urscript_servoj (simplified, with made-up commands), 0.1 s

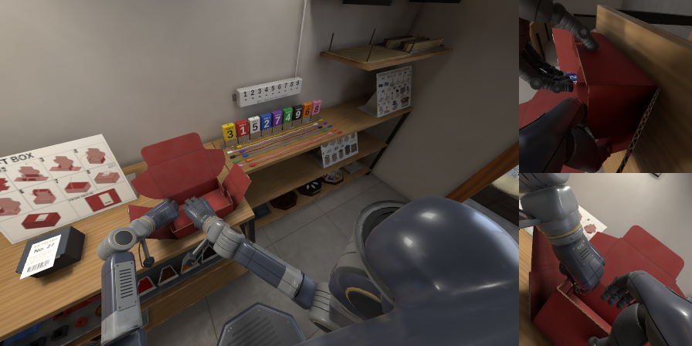R joints -21 1 -13 99 -30 -31 31, 508 25 903, 56 18 -81, 77 25 59, 56, tips 14 9 124, 21 79 125, 4 80 125, -12 80 121, -27 82 109. L joints 3 17 -4 84 42 -56 -111, 596 110 869, 76 7 -65, -9 100 0, 0, tips 11 -40 122, 20 -52 124, 3 -52 125, -12 -53 121, -28 -50 109. Torso joints 612. Base. Head -28 46. Camera 101 -38 1474, 61 -32 -72, -47 -88 0
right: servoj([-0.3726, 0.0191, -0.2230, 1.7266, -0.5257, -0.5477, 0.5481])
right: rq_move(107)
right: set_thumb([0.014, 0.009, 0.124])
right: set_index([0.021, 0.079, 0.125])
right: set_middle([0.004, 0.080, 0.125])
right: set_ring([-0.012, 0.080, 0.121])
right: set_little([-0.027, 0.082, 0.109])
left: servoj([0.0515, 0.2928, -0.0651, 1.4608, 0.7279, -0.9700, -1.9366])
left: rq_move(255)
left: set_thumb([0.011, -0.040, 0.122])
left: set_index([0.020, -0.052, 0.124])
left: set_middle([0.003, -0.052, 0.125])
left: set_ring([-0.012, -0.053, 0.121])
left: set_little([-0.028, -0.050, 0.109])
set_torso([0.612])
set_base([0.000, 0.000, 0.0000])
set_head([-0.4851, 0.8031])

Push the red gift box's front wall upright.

right: servoj([-0.3717, 0.0263, -0.2223, 1.7204, -0.5241, -0.5446, 0.5481])
right: rq_move(150)
right: set_thumb([0.015, 0.019, 0.124])
right: set_middle([0.004, 0.079, 0.125])
left: servoj([0.0523, 0.2949, -0.0652, 1.4288, 0.7292, -0.9735, -1.9419])
left: set_thumb([0.019, -0.068, 0.108])
left: set_index([0.020, -0.037, 0.117])
left: set_middle([0.004, -0.043, 0.121])
left: set_ring([-0.012, -0.050, 0.119])
left: set_little([-0.028, -0.051, 0.109])
set_base([0.000, 0.000, 0.0002])
